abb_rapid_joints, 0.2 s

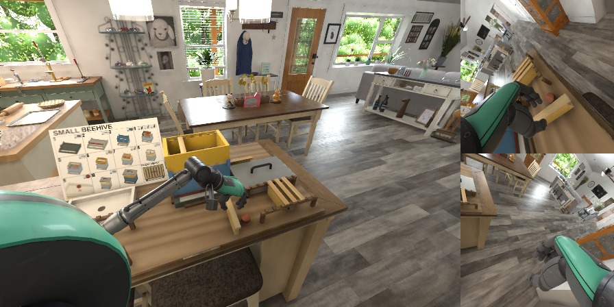R joints 64 101 -31 117 97 -82 22, 366 -405 1350, 0 0 -100, 100 -1 0, 34, tips 15 22 124, 21 72 125, 4 72 125, -13 72 122, -27 74 109. L joints 6 46 -8 112 53 -67 -24, 458 271 1012, 12 13 -98, -74 67 0, 32, tips 15 -23 124, 24 -70 126, 6 -70 125, -10 -40 66, -22 -40 59. Torso joints 422. Base. Head 31 32. Camera 79 47 1503, 72 44 -53, 52 -85 0
T_ROB_R: MoveAbsJ [63.8,100.9,-30.6,116.9,97.1,-82.5,21.6], vmax, fine, tool0;
T_ROB_R: g_MoveTo 34.4;
T_ROB_R: Set_thumb [15.0,22.4,124.4];
T_ROB_R: Set_index [20.8,71.7,125.4];
T_ROB_R: Set_middle [4.4,71.8,125.3];
T_ROB_R: Set_ring [-12.7,72.0,121.9];
T_ROB_R: Set_little [-27.3,73.9,109.0];
T_ROB_L: MoveAbsJ [5.8,45.6,-8.4,111.8,52.8,-66.8,-24.3], vmax, fine, tool0;
T_ROB_L: g_MoveTo 32.1;
T_ROB_L: Set_thumb [14.5,-22.9,124.4];
T_ROB_L: Set_index [23.7,-69.9,125.8];
T_ROB_L: Set_middle [6.3,-70.1,125.1];
T_ROB_L: Set_ring [-10.0,-40.3,65.9];
T_ROB_L: Set_little [-21.8,-39.6,59.2];
Set_torso [421.7];
Set_base [0.0,0.0,0.0];
Set_head [31.3,31.9];

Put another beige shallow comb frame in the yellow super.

T_ROB_R: MoveAbsJ [63.8,100.8,-30.5,116.9,97.0,-82.6,21.6], vmax, fine, tool0;
T_ROB_R: g_MoveTo 34.2;
T_ROB_R: Set_thumb [15.2,22.4,124.4];
T_ROB_R: Set_middle [4.4,71.4,125.3];
T_ROB_R: Set_ring [-12.7,71.2,121.9];
T_ROB_R: Set_little [-27.3,74.0,109.0];
T_ROB_L: MoveAbsJ [5.6,45.0,-9.2,110.2,52.7,-65.3,-25.9], vmax, fine, tool0;
T_ROB_L: g_MoveTo 32.2;
T_ROB_L: Set_thumb [14.7,-22.8,124.3];
T_ROB_L: Set_index [23.7,-70.0,125.7];
T_ROB_L: Set_ring [-10.0,-40.3,65.4];
T_ROB_L: Set_little [-21.7,-39.6,59.3];
Set_base [0.0,0.1,0.0];
Set_head [31.2,31.9];
